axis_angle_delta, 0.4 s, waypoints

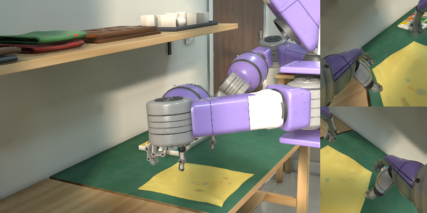R 486 -55 80, 5 1 -100, 100 2 5, 71, tips 15 4 124, 24 90 125, 7 90 125, -10 40 66. L 483 140 80, 5 0 -100, -100 -2 -5, 72, tips 15 -3 125, 24 -90 125, 7 -90 125, -10 -40 66. Base. Camera -194 1210 544, 53 -82 -23, -84 -54 -3

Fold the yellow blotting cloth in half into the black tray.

right position: -2.7 0.1 -0.9; rotation: -0.19 0.98 -0.04 1.5; thumb: 0.0 0.0 0.0; index: 0.0 0.0 0.0; middle: 0.0 0.0 0.0; ring: 0.0 0.0 0.0
left position: -2.8 0.0 -0.8; rotation: -0.01 1.00 -0.03 1.3; gripper: 7.2; thumb: 0.0 0.0 0.0; index: 0.0 0.0 0.0; middle: 0.0 0.0 0.0; ring: 0.0 0.0 0.0
base: 0.0 0.0 0.0
